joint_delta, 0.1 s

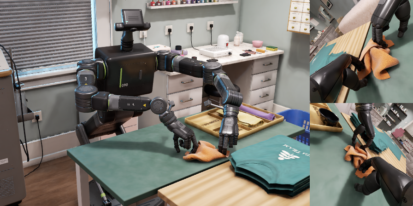R joints 94 27 -88 80 71 -51 22, 643 -47 16, 4 3 -100, 81 58 5, 41, tips 15 19 124, 23 75 125, 6 75 125, -10 41 66, -22 40 59. L joints 99 19 -98 46 112 -47 -27, 720 94 16, 3 -4 -100, -68 73 -5, 32, tips 15 -23 124, 24 -70 125, 6 -70 125, -10 -40 66, -21 -39 60. Torso joints 176. Base. Camera 1764 -915 738, -79 51 -34, 54 84 1

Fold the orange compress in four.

R498492499486503500493490t500505500i500496500m500495500r500500500l500500500 L495488503480502496491490t500495500i500506500m500505500r500500500l501500499 B500500500
